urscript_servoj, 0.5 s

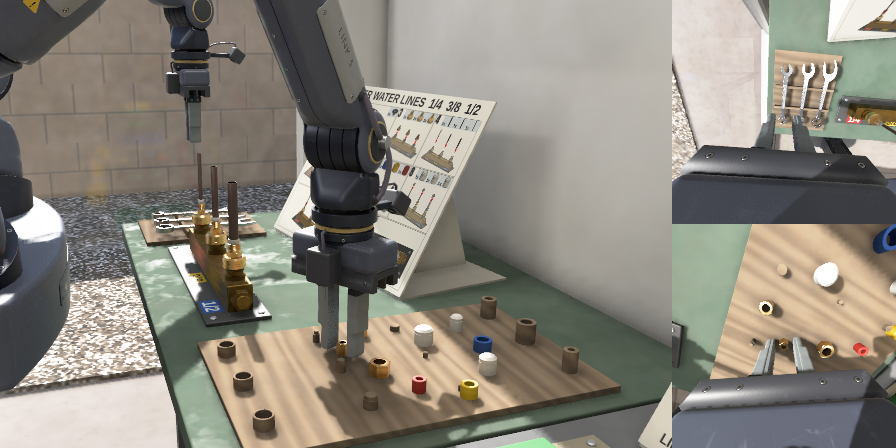R joints 1 50 5 104 -44 36 10, 458 -162 805, 0 0 -100, 51 -86 0, 25. L joints 27 24 -10 89 -14 56 -29, 409 492 950, 0 0 -100, 0 -100 0, 24. Torso joints 529. Base. Camera 195 -843 1131, 34 91 -26, 94 -35 1
servoj([0.0147, 0.8737, 0.0843, 1.8089, -0.7658, 0.6237, 0.1704]) # right
rq_move(196) # right
servoj([0.4711, 0.4157, -0.1817, 1.5609, -0.2515, 0.9786, -0.5100]) # left
rq_move(200) # left
set_torso([0.529])
set_base([0.000, 0.000, 0.0000])

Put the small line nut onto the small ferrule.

servoj([0.0159, 0.8444, 0.1043, 1.8111, -0.7488, 0.6538, 0.1499]) # right
rq_move(235) # right
set_base([0.000, 0.000, -0.0002])
